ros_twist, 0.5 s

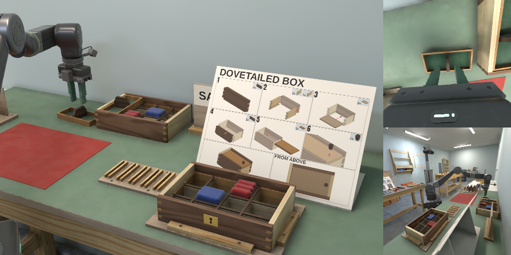R 389 654 914, 0 0 -100, 63 -78 0, 36. Base. Camera 284 -919 1504, 28 86 -42, 95 -32 -2

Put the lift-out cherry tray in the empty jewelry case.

twist: {linear: {x: -0.002, y: -0.005, z: -0.039}, angular: {x: 0.00, y: 0.00, z: 0.00}}
gripper: {position: 0.036}
cmd_vel: {linear: {x: 0.000, y: 0.000}, angular: {z: 0.000}}
